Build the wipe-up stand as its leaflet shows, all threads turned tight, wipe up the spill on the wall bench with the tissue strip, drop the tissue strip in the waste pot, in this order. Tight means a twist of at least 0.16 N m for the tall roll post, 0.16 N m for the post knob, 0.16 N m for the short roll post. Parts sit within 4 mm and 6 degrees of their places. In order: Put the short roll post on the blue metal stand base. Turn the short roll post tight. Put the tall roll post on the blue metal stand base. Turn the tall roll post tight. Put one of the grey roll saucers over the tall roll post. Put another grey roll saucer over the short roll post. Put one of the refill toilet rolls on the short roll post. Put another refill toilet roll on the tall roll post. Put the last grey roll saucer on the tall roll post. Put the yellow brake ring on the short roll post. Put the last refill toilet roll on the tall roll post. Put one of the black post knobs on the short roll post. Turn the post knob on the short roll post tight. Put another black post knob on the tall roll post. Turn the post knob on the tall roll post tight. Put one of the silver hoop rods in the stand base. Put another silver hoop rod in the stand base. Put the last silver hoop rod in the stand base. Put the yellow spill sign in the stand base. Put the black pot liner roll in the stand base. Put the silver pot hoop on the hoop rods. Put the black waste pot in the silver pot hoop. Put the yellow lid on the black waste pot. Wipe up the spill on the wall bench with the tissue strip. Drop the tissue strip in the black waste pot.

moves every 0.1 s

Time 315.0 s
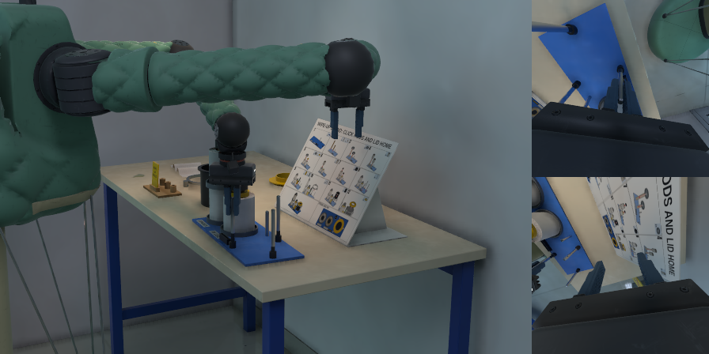C514 R556607787500600500594500535058e538544662 L481650752500600500401500517009e434562863

L498506500
L498508500
L499507500
L499506500
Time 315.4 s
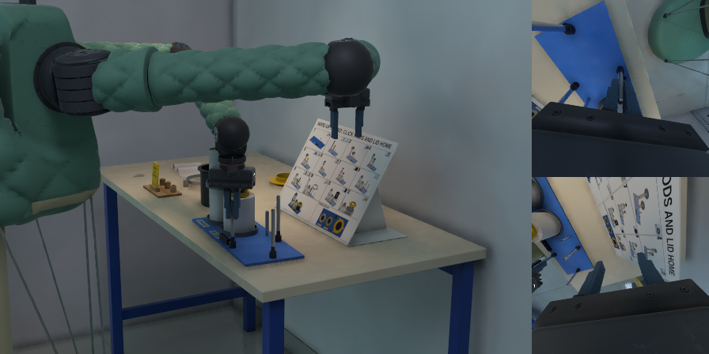C514 R556606787500600500594500535058e538544662 L481652752500600500401500517009e434563863

L499507499
L499508500
L499509500
hold
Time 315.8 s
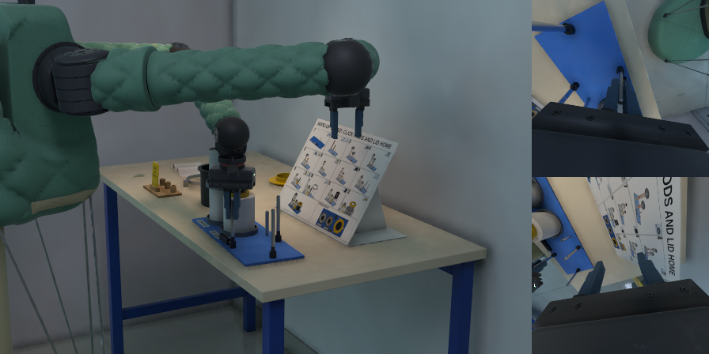C514 R556607787500600500594500535058e538544662 L481652752500600500401500517009e434564863

L498508500
L498504500
L498501500
L499498500
L499495500
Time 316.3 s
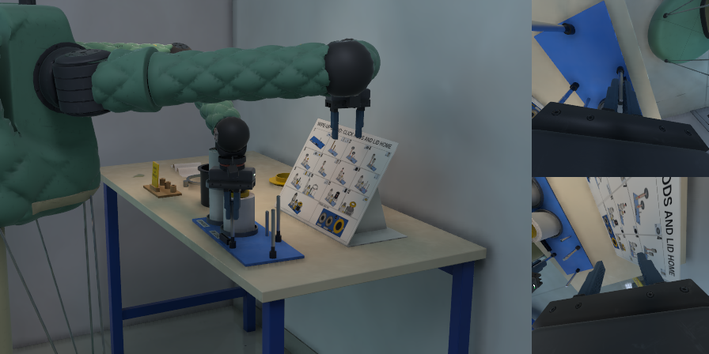C514 R556607787500600500594500535058e538545662 L481652752500600500401500517009e434564863

hold
hold
L499495499500500500517
hold
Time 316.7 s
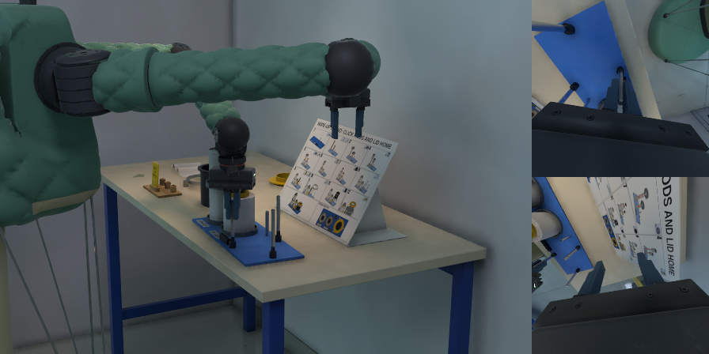C514 R556607787500600500594500535058e538544662 L481652752500600500401500517009e434564863

hold
L498496500
hold
hold
hold
